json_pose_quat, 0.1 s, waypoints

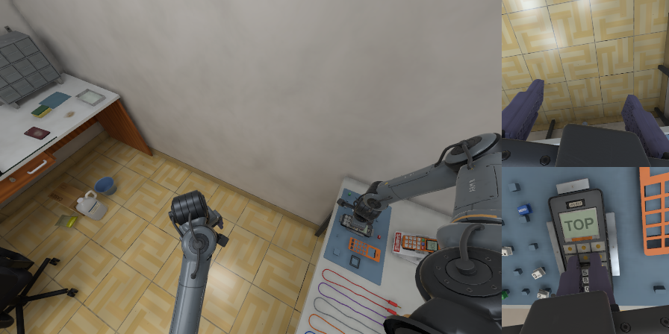R 146 -613 832, -5 -20 -98, -35 92 -17, 12. L 456 -81 1074, 0 0 -100, 0 -100 0, 94. Base. Camera 213 -49 1730, 43 -39 -82, -68 -74 0
{"right": {"position": [0.146, -0.613, 0.832], "rotation": [0.045, 0.176, -0.979, 0.097], "gripper": 0.012}, "left": {"position": [0.456, -0.081, 1.074], "rotation": [0.000, 1.000, 0.000, 0.000], "gripper": 0.094}, "base": [0.000, 0.000, 0.000]}

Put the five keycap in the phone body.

{"right": {"position": [0.147, -0.611, 0.832], "rotation": [0.044, 0.174, -0.979, 0.094], "gripper": 0.022}}
